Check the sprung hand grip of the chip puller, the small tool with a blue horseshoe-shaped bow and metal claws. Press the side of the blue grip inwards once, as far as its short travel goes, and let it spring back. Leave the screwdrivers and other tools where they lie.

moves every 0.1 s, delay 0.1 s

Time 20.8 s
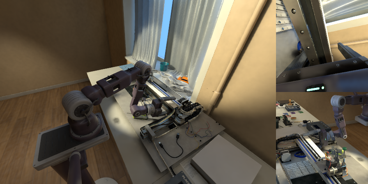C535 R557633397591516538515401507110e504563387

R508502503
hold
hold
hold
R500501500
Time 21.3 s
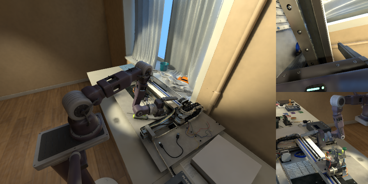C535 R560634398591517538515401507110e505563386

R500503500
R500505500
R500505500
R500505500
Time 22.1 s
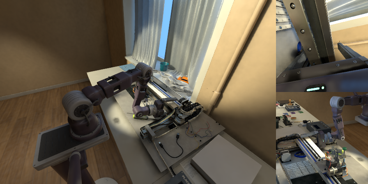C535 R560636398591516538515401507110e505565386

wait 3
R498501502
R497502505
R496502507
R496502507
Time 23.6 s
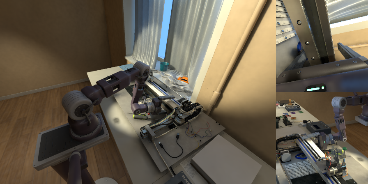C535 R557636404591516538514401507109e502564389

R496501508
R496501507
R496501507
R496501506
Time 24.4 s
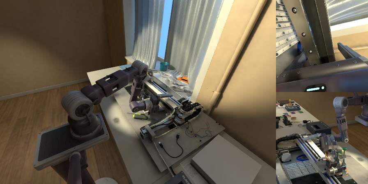C535 R554636408591516538515401507110e500564391

R501497499
R504494498498500500500
R512494494494500498500
R519498491491500496500
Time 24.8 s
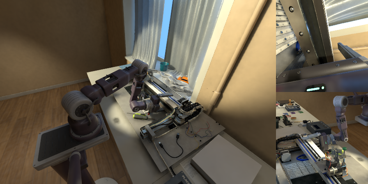C535 R555634407591517537514401509110e500563390

R523501488489500495500
R522502488488500496500
R517503490491500497500
R511505494494501498500
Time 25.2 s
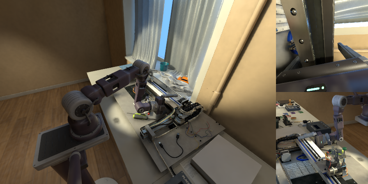C535 R564634403592517535509403524110e502562389

R505508497
R501509499
R500507500500500500500
R500503500
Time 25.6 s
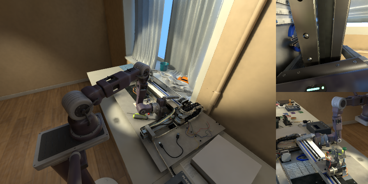C535 R566637402593517534507404527110e503565388

hold
hold
R499500501500498500500
R498499503500496499500
R496499504500494499500
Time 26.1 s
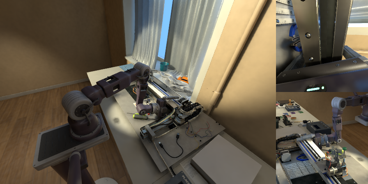C535 R566638402592517535507404527110e503566388

R496500505500493500500
R496500505500493500500
R496500505500494500500
R496500505500495500500
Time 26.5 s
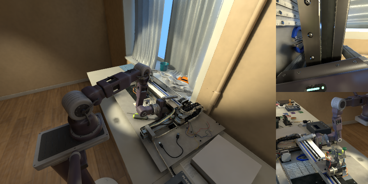C535 R564637404589516543504404528110e503566388

R497500505
R497500505
R497501506
R497501506
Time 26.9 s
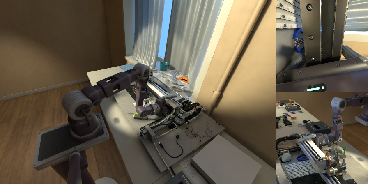C535 R563637406587516546503404528110e503566388

R497501506
R497501506
R497501506
hold
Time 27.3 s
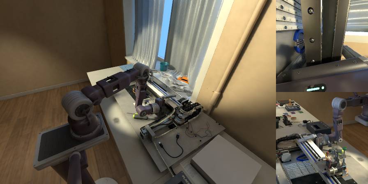C535 R563637407588516545502405530110e502566389

hold
R502500498502505501500
R506499491502510501500
R505496488502510501500
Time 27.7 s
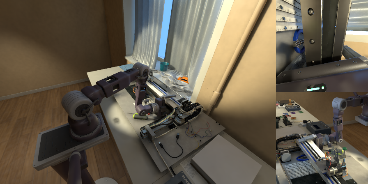C535 R563637406589516543502405530110e502566389

R500492491503507502500e497490501
R493491498505503503500
R487493505508501503500
R483496512511500504500
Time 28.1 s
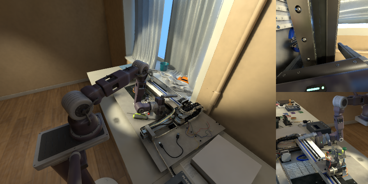C535 R562635403592517535508403525110e501563390

R481498515512500505500
R483499513511499505500
R487500510509499504500
R493500506506499502500
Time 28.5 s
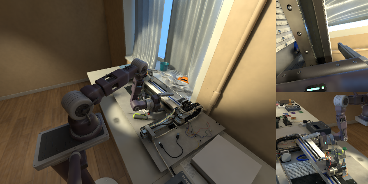C535 R555634409591517538514402510110e500561391

R497501503
hold
R500500500
hold
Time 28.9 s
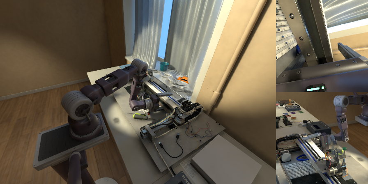C535 R554634410591517539515401506110e500562391

R500501500
R500503500
R500504500
R500505500
R500505500
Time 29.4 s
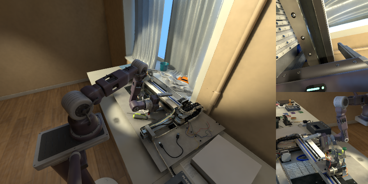C535 R554635410591517539515401506110e500563391

R500505500
R500500500
hold
hold
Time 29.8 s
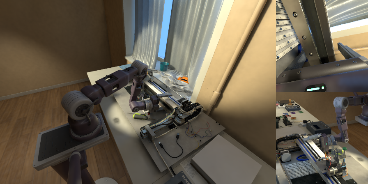C535 R554636410591516539515401506109e500564391

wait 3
R501501498
R502502496
R503502494
R503502494
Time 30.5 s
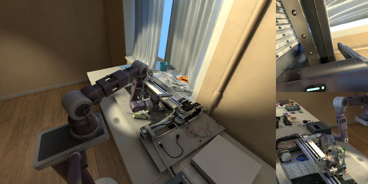C535 R554636409591516539515401506109e500564391

R503502494
R503502494
R503501493
R503501493
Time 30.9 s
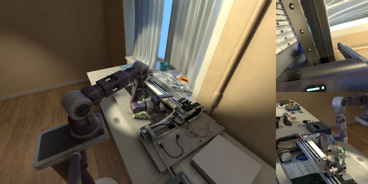C535 R555636407590516539515401506109e501564390

R503502493
R503502494
R503501494
R503501493
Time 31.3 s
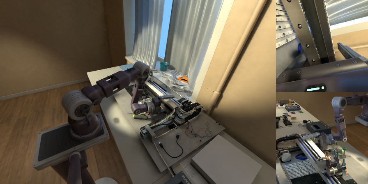C535 R556636405590516540515401506109e503564389

R503501493
R503502494
R503501494
R503501494
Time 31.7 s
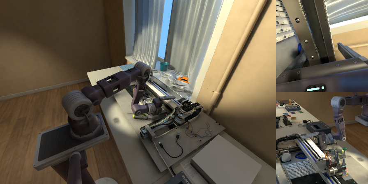C535 R558636403590516539515401506109e504564387

hold
hold
hold
R499497498499501500500
R497493498499502500500
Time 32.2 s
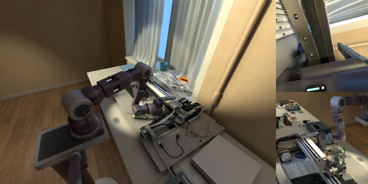C535 R558636401590516539515401506109e504564387

R489492496
R480493493
R471494489
R465494488499500500500e489507512
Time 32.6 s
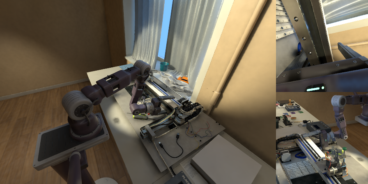C535 R555633400591517538515401507110e503562388

R460492488497499498500e476510523
R458490490495499497500e461512533
R461487494491499495500e452509536
R467485499488498494500e450503532
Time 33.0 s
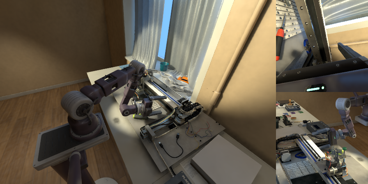C535 R539630395591517538514402510110e494566396

R476486502489498494500e458500523
R485489502492499495500e470499515
R492495501496500497500
hold
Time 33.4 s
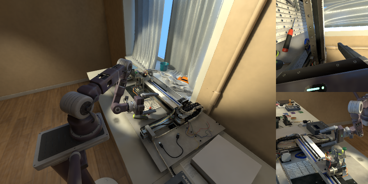C535 R528625395591516538507403524110e478566406

hold
hold
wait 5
R500499500
hold
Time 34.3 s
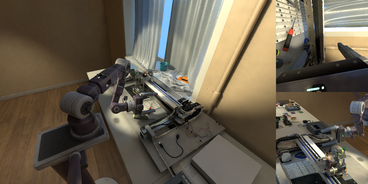C535 R527625395591516538506403525110e477566406

hold
hold
hold
hold
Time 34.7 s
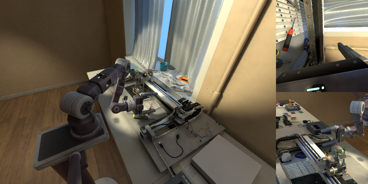C535 R527624395591516538506404526110e477566406

hold
hold
hold
hold
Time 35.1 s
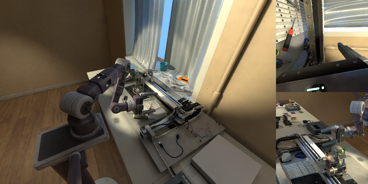C535 R527624395591516538506403525110e477566406

done
